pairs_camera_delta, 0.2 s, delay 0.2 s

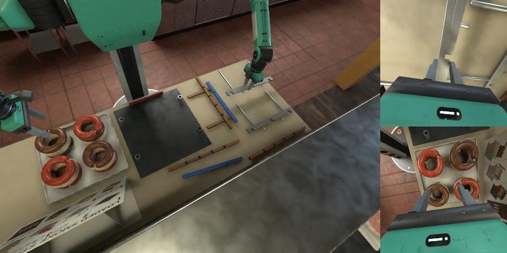R -518 -3 653, 16 36 92, 47 79 -39, 70. L 329 -233 1055, -8 52 85, 44 79 -44, 30. Base. Camera 864, 7 -47 -88

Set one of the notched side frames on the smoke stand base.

R: position x=-1 y=+0 z=+0 | L: position x=-81 y=-2 z=-79 rotation rx=-10.3 ry=+0.9 rz=+22.5 grip=-10 | base forward=+0 left=+0 turn_left=+0.0
